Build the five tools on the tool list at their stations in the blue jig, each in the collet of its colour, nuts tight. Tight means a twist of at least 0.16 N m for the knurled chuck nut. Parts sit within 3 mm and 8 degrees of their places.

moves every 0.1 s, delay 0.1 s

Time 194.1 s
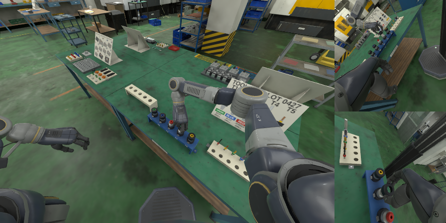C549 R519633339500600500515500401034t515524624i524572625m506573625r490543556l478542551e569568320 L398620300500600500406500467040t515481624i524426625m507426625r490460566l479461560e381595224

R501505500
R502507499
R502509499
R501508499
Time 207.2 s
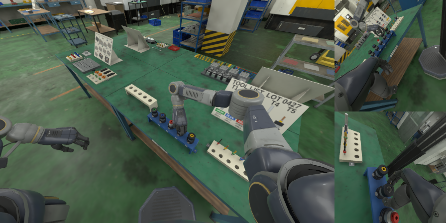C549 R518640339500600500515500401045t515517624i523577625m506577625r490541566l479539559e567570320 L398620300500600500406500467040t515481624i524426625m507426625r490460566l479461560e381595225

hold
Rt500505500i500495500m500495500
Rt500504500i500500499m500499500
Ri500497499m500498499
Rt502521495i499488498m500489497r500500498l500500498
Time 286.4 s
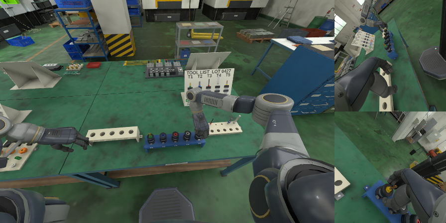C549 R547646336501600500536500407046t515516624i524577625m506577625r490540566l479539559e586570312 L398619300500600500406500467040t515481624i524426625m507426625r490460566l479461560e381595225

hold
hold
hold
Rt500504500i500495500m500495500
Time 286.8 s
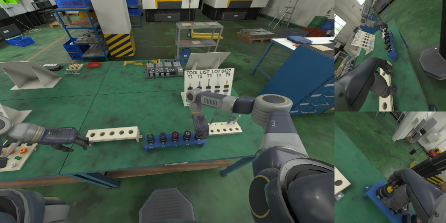C549 R547647336501600500536500407046t515516624i524577625m506577625r490540566l479539559e585570312 L398619300500600500406500467040t515481624i524426625m507426625r490460566l479461560e381595225

hold
Rt500504500m500495500
Rt500504500i500496500m500501500
Ri500501500
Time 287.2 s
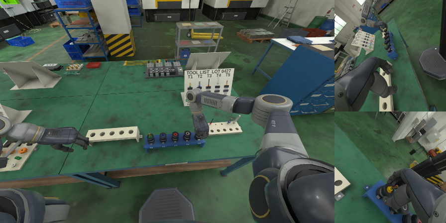C549 R547647336501600500536500407039t515520624i524573625m506574625r490540566l479539559e585570312 L398619300500600500406500467040t515481624i524426625m507426625r490460566l479461560e381595225

Rt500503500
Rt500506499i499496499m500495499
Rt501517496i499489498m500489497r500500497l500500498
Rt501520495i499487498m499488497l501500497
Rt502524493i499486497m499487496r500500497
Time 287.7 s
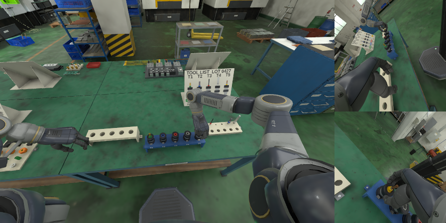C549 R547647336501600500536500407036t515523624i524573625m507574625r490540565l478539559e585570312 L398619300500600500406500467040t515481624i524426625m507426625r490460566l479461560e381595225

R500500499500512501500t503528491i498485496m499485495r500500497l501501497
R500500499500532501500t503531490i498484496m500484495r500500497e512507491
R501500499500546500500t503533488i497483495m500483494l500501498
R501500499500550500500t503535486i497481494m500482493r500500497l500500498e525511479
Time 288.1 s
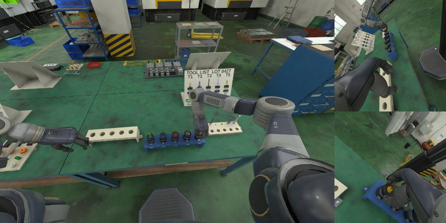C549 R547648336500600500513500401033t516524624i524571625m506573625r490540561l479540555e588572310 L398620300500600500406500467040t515481624i524426625m507426625r490460566l479461560e381595225

R501500499500551500500t504537485i497480494m499481493l500500498
R501500499500551500500t504539483i497479493m499479492r500501497l500501498e530512469
R501500499501550500500t504540482i497478493l500501498
R500500499501550500500t505541481i497477493m500478491e530509460
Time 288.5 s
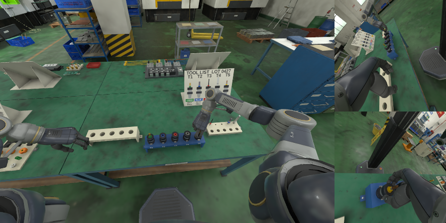C549 R548648336500600499439500421033t515524624i524571625m505573625r490540558l479540553e600577299 L398620300500600500406500467040t515481624i524426625m507426625r490460566l479461560e381595225

R500500499500550500500r499501499l500501499
R501500499500550500500e524505456
R501500499501551500500r500501499
R500500499501551500500t504538483i497479493m500480492r500501499e518496460
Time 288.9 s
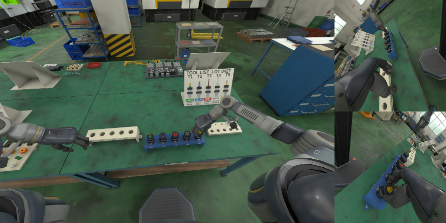C549 R548648336500600499401500486032t515525624i525571625m506573625r490541557l478542551e612581280 L398620301500600500406500467040t515481624i524426625m507426625r490460566l479461560e380595225

R501500500501547500500t504539483i496478493m500479492
R501500500500541500500t504541481i496477492r500501499
R500500499500537500500t504540482i496477493e502510478
R500501499500536500500t504536485i497480494m500481493e493536472
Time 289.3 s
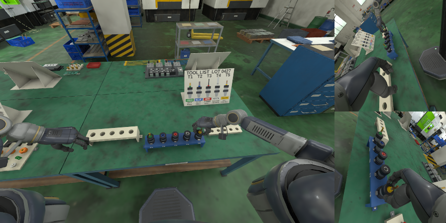C549 R548648336500600500416501554033t515525624i524571625m506573625r490542556l478542551e619577267 L398619301500600500406500467040t515481624i524426625m507426625r490460566l479461560e381595225

R500500499500537500500t504534486i497481494m500482493
R501500499500537500500t505539482i497478493m500479492e480545481
R501501500500542499500t505541481m500478491
R501500500500547499500i497477493
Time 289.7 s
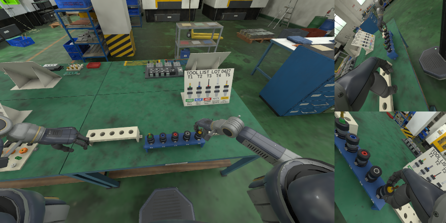C549 R547648335499600500457500590033t515524624i524571625m506573625r490543556l478542551e613594255 L398620301500600500406500467040t515481624i524426625m507426625r490460566l479461560e380595225

R501500500500543499500
R501500500500534499500
R502500500500525499500
R504500499500518499500t513542481i496480493
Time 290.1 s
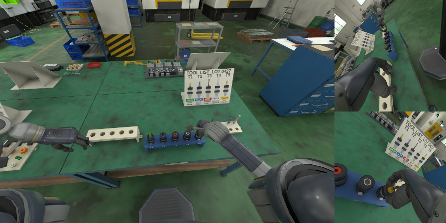C549 R547648336499600500518500598032t509524623i525569625m508573625r490543556l478542551e598614255 L398620301500600500406500467040t515481624i524426625m507426625r490460566l479461560e381595225

R504500499500510499500
Rt516542481i496480493
hold
Rt517542480m497477491
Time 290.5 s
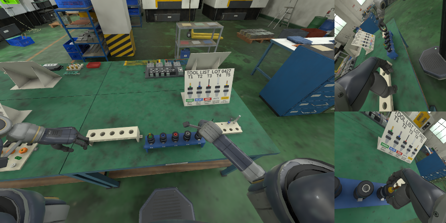C549 R547648336500600501534499594032t508525623i525569625m508573625r490543556l478542551e593618256 L398620301500600500406500467040t515481624i524426625m507426625r490460566l479461560e381595225

hold
R504500499499505500500t518542480
R504500499499510500500
R503500499500508499500
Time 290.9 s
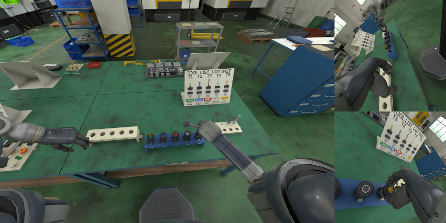C549 R547648336499600500538500593031t508525623i526569625m506573625r490543556l478542551e592618257 L398620301500600500406500467040t515481624i524426625m507426625r490460566l479461560e381595225

R503500499500504499500t520542479i494479492
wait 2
Rt514525493i497488497m500487496
R504500499500501500500t501502500i500499500m500498500
R504500499500500500500t500499500i501501500m500501500
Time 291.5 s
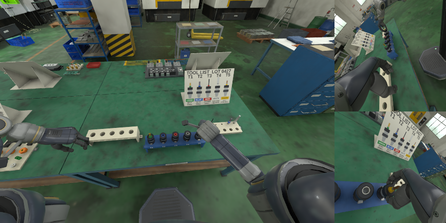C549 R547648336500600501541500591032t507525623i525569625m505573625r490543556l478542551e590619257 L398620301500600500406500467040t515481624i524426625m507426625r490460566l479461560e381595225

R504498499499499499500t500498500i500503500m500503500
R503489498499497499500t500498500i500503500m500504500
R501478499499493500500t502492500i499506500m500507500r500499502l500499501
R500468499499489500500t505490500i498508500m500507500r500499504l501498503e512488514
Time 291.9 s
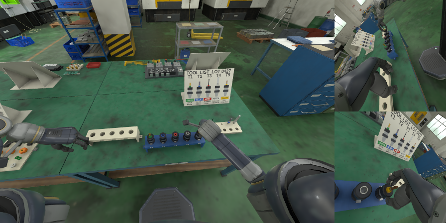C549 R547645336500600500538500592038t507522623i526572625m506576625r490543556l478542551e591619258 L398620301500600500406500467040t515481624i524426625m507426625r490460566l479461560e381595225

R504463501500486500500t506493501i498506500m500503500r500498507l501497504
R522476511500485500500t505498501m501499500l501499505
R542494521500485500500r500499503l500499504
R553507526500485500500t502501500i499500500r500500502
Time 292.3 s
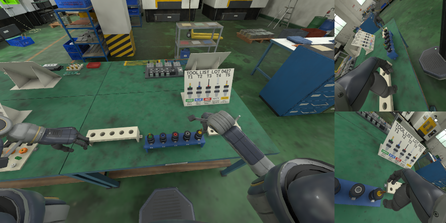C549 R551633338501600500519500598052t513513624i524579625m506581625r490541562l479539555e598613261 L398620301500600500406500467040t515481624i524426625m507426625r490460566l479461560e381595225

R555514527500485501500r500500502l500500502
R555518527500485501500e517482490
R554519527501485500500r500500502l500500502e516482498
R553521526501485500500e512484505
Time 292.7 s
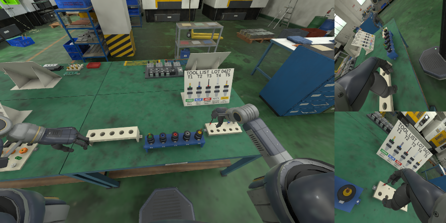C549 R574638350500600499496501600051t515514624i524579625m507580625r490540564l479539558e606605255 L398620301500600500406500467040t515481624i524426625m507426625r490460566l479461560e380595225

R552522526501485500500
R552524526501485500500r500500501
R550526525501485500500
R544525521501485500500
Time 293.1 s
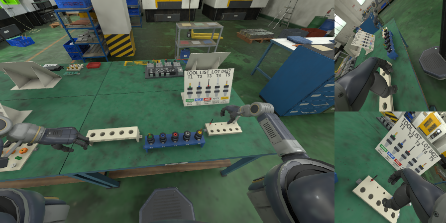C549 R597647362500600499473501596051t515514624i524579625m507579625r490540566l478539560e610599261 L398620301500600500406500467040t515481624i524426625m507426625r490460566l479461560e381595225

R536524517501486500500
R526521512501489499500
R515517507500493499500
R507510502500496499500
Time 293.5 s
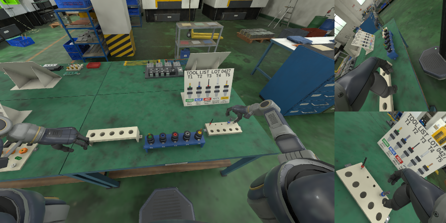C549 R613658370500600500453500588051t515514624i524579625m507579625r490540566l478539560e606596275 L398620300500600500406500467040t515481624i524426625m507426625r490460566l479461560e380595225

R502503499
hold
hold
R500508499t500503500i500497500m500497500
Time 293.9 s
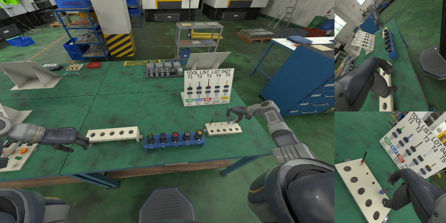C549 R615660371501600500450500587051t515514624i524579625m507579625r490540566l478539560e605595279 L398620300500600500406500467040t515481624i524426625m507426625r490460566l479461560e381595225

R499516499500500501500t500512500i500489500m500488500
R499518499i500488500
R500517499t501511499i500496500m500495499r500500499l501500499
R500513499t501500500i500498500m500498500r499500500l501500500
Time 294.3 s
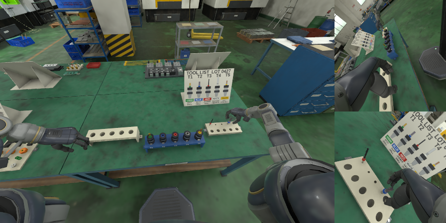C549 R615666371500600500450500587033t515522624i524571625m507570625r490540566l478539560e603597281 L398620301500600500406500467040t515481624i524426625m507426625r490460566l479461560e380595225

R500508499t500503499i500497499m500497499
R499504499t501518495i499488497m499489497r500500498l500501498
Rt500502500i500499500m500499500r501500500l500501500
Rt501513497i499494499m500494498r500500498l500500498
